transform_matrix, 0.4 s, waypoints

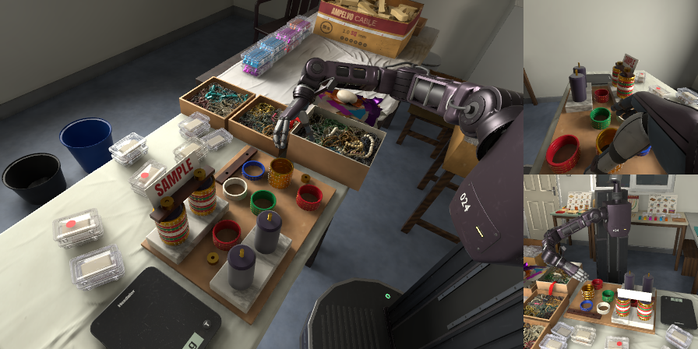R 404 -309 155, -27 56 -78, 85 51 7, 81, tips 13 -10 103, 18 89 104, 3 90 105, -11 90 102, -24 88 86. Base. Camera 497 326 693, -1 -68 -73, -99 -7 8
matrix: -0.440 0.855 -0.274 0.404 0.648 0.514 0.562 -0.309 0.621 0.070 -0.781 0.155; gripper: 0.081; thumb: 0.013 -0.010 0.103; index: 0.018 0.089 0.104; middle: 0.003 0.090 0.105; ring: -0.011 0.090 0.102; little: -0.024 0.088 0.086
base: 0.000 0.000 0.000

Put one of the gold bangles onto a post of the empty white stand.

matrix: -0.492 0.805 -0.331 0.431 0.577 0.586 0.568 -0.289 0.651 0.089 -0.753 0.124
